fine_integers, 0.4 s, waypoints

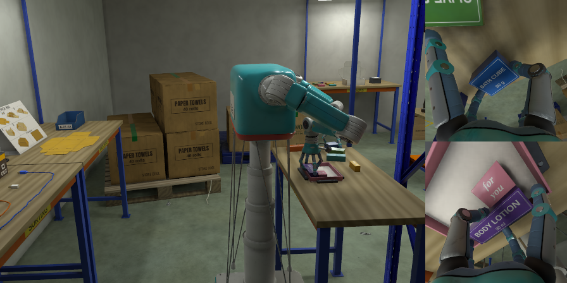R 235 -36 36, -1 -1 -100, -100 0 1, 36, tips 0 -25 123, 76 0 122, 0 25 123, -76 0 122. L 476 387 30, -2 11 -99, -98 -22 0, 64, tips 0 38 123, 96 0 109, 0 -39 123, -92 0 112. Base. Camera -271 -1763 660, 3 96 -27, 100 -4 -3
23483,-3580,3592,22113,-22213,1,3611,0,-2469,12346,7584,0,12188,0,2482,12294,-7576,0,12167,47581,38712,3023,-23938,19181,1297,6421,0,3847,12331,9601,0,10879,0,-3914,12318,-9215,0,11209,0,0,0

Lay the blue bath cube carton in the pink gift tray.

23507,-3675,4307,22152,-22158,-17,4686,0,-2967,12322,7867,0,12046,0,3126,12381,-7938,0,12012,47635,38685,3758,-23942,19179,1294,4825,0,2706,12117,8712,0,11574,0,-2346,11986,-8622,0,11673,-1,0,-3
